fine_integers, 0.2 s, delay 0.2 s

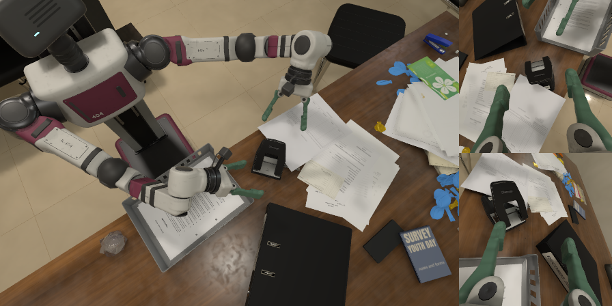R 563 236 145, 33 77 -55, 93 -17 32, 100. L 488 411 198, 39 -48 -79, -77 -64 0, 100. Camera 678 98 828, -30 18 -94, 56 83 -1
56305,23603,14515,-17688,-17444,-12474,10000,48775,41150,19780,24713,-11646,8528,10000

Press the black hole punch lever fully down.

56272,23575,10713,-17685,-17446,-12470,10000,48768,41134,16000,24707,-11650,8525,10000
